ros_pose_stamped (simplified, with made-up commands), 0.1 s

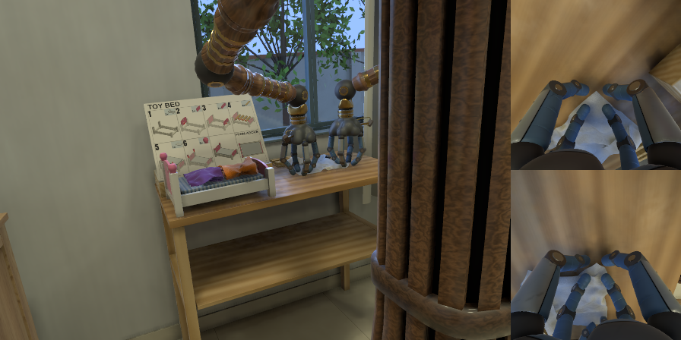R 694 -314 781, 0 0 -100, -60 80 0, 37, tips 0 -28 178, 28 0 179, 0 29 179, -28 0 179. L 700 -107 781, 0 0 -100, 14 99 0, 42, tips 0 31 179, 30 0 179, 0 -31 179, -31 0 179. Base. Camera -446 514 1144, 90 -34 -26, -37 -92 -8
right_pose: {position: {x: 0.6935, y: -0.3135, z: 0.7812}, orientation: {x: 0.319, y: -0.948, z: 0.000, w: 0.000}}
right_gripper: {position: 0.0375}
right_thumb: {thumb_x: 0.0000, thumb_y: -0.0284, thumb_z: 0.1784}
right_index: {index_x: 0.0284, index_y: 0.0001, index_z: 0.1788}
right_middle: {middle_x: 0.0001, middle_y: 0.0287, middle_z: 0.1787}
right_ring: {ring_x: -0.0282, ring_y: 0.0001, ring_z: 0.1785}
left_pose: {position: {x: 0.6995, y: -0.1067, z: 0.7806}, orientation: {x: -0.070, y: -0.998, z: 0.000, w: 0.001}}
left_gripper: {position: 0.0422}
left_thumb: {thumb_x: 0.0000, thumb_y: 0.0311, thumb_z: 0.1790}
left_index: {index_x: 0.0304, index_y: -0.0003, index_z: 0.1788}
left_middle: {middle_x: -0.0002, middle_y: -0.0308, middle_z: 0.1788}
left_ring: {ring_x: -0.0312, ring_y: 0.0001, ring_z: 0.1790}
base: {forward: 0.0000, left: 0.0000, turn_left: 0.000}

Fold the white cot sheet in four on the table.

right_pose: {position: {x: 0.6933, y: -0.3136, z: 0.7790}, orientation: {x: 0.319, y: -0.948, z: -0.001, w: 0.000}}
right_gripper: {position: 0.0381}
right_thumb: {thumb_x: 0.0000, thumb_y: -0.0287, thumb_z: 0.1785}
right_index: {index_x: 0.0288, index_y: 0.0001, index_z: 0.1789}
right_middle: {middle_x: 0.0001, middle_y: 0.0291, middle_z: 0.1789}
right_ring: {ring_x: -0.0286, ring_y: 0.0001, ring_z: 0.1787}
left_pose: {position: {x: 0.6994, y: -0.1068, z: 0.7775}, orientation: {x: -0.070, y: -0.998, z: 0.000, w: 0.002}}
left_gripper: {position: 0.0425}
left_thumb: {thumb_x: 0.0000, thumb_y: 0.0312, thumb_z: 0.1790}
left_index: {index_x: 0.0302, index_y: -0.0002, index_z: 0.1790}
left_middle: {middle_x: -0.0005, middle_y: -0.0315, middle_z: 0.1793}
left_ring: {ring_x: -0.0314, ring_y: 0.0004, ring_z: 0.1788}
